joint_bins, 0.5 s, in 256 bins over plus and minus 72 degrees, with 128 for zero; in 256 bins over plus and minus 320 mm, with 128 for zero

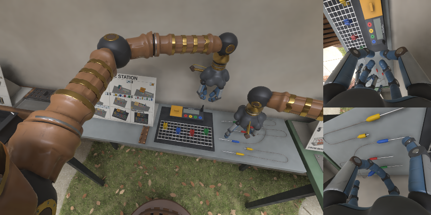R joints 62 89 -108 121 65 -82 34, 603 -355 95, 16 -22 -96, 87 50 2, 0, tips 0 -6 161, 102 0 182, 0 8 161, -110 0 179. L joints 6 92 -93 79 92 -87 -74, 693 -139 212, 0 0 -100, 84 54 0, 28, tips 0 25 178, 23 0 177, 0 -23 177, -22 0 177. Torso joints 389. Base. Camera 115 10 769, 63 11 -77, 17 -99 0

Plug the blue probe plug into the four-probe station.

122 141 106 159 67 121 128 0 128 128 128 128 128 128 128 128 128 128 128 128 119 129 128 119 129 128 128 31 128 127 128 127 128 128 128 129 128 128 128 128 129 128 128 128
